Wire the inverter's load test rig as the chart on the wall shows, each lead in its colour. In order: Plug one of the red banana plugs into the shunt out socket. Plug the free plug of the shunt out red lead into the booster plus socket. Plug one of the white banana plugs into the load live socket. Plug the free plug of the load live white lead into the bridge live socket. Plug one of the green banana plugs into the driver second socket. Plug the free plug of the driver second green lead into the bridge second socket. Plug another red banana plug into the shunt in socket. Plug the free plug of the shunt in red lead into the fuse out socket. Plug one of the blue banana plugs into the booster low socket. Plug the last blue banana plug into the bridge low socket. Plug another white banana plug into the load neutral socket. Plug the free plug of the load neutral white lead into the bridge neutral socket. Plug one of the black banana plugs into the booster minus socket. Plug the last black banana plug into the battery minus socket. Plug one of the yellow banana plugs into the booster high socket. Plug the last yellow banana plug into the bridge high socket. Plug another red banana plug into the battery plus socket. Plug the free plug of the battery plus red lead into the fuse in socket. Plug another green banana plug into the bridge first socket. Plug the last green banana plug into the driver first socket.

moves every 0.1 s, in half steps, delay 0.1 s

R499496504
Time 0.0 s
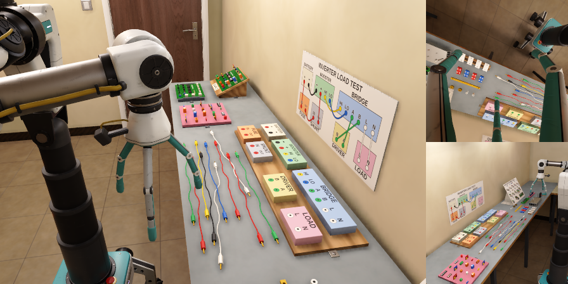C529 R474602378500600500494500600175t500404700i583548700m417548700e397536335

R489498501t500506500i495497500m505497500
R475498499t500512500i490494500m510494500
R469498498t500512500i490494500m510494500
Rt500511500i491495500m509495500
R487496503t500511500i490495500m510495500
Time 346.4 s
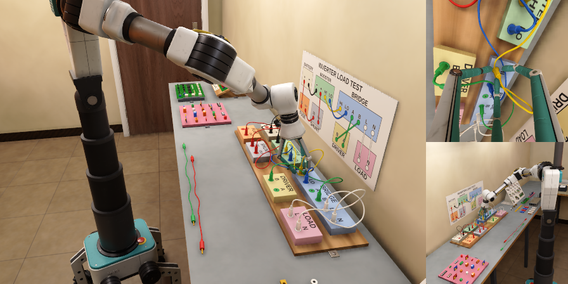C529 R580659493527596499596473498027t500480699i517510700m482510699e501545439

hold
R496494499m500500501
hold
Rm501500500
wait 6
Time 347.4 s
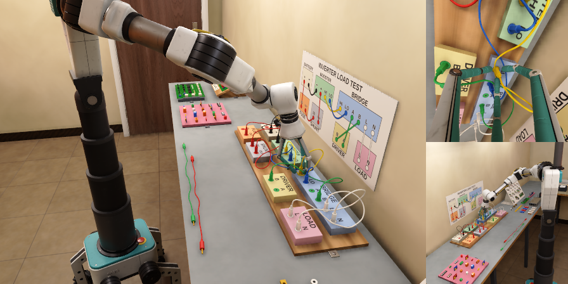C529 R580659493527596499596473498026t500480699i517510700m483510700e501545439

R499498502496486505500t500498500i502501500m498501500
R500496503492474509500
R503496503487462513500
R503496503486458514500
R502496501484456516500
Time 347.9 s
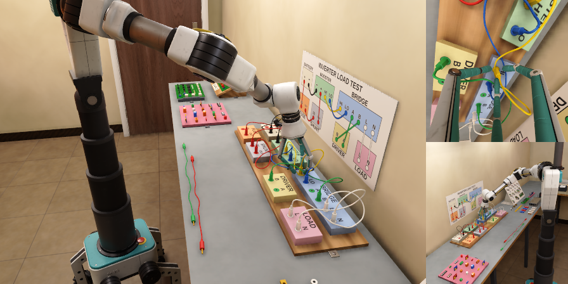C529 R580659493525597499597475505029t500479699i519511700m482510699e502544441

R502496504486456517500
R502496504486456517500
R502496504486454517500e520498548
R502496504484454516500
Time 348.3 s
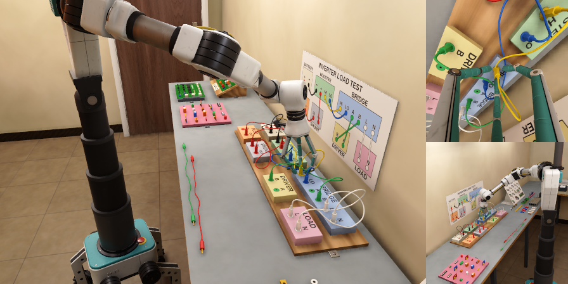C529 R580659493516599495594486532030t500479699i519511700m482511699e504544446

R503496503484454516500
R502496501484456516500
R500498500484458516500
R500500500486462514500
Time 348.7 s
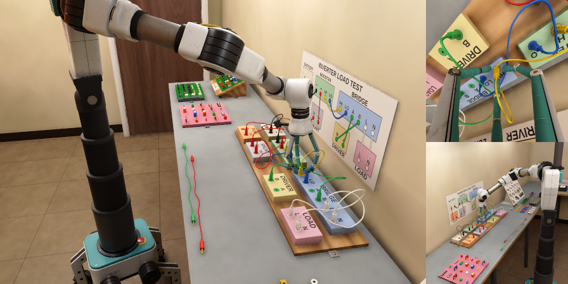C529 R581659493509599491583497555030t500478699i519511700m482511699e507543453

R500502500490468512500
R500504500
R496506499
R491504498499496502500
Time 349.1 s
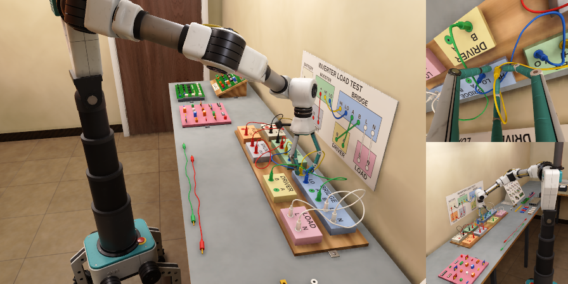C529 R581660493504599486572507569030t500479699i519511700m482511699e508545459

R488502495
R482498493
R479498491
R478498489i500499500
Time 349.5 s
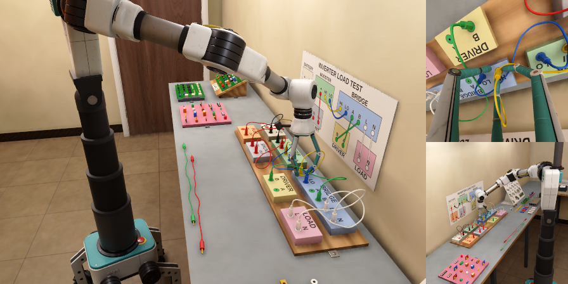C529 R580661492504599485571508570030t500479699i519511700m482511699e508545458

R482496490
R491490498
R501484506m500499500
R510476513i502497500
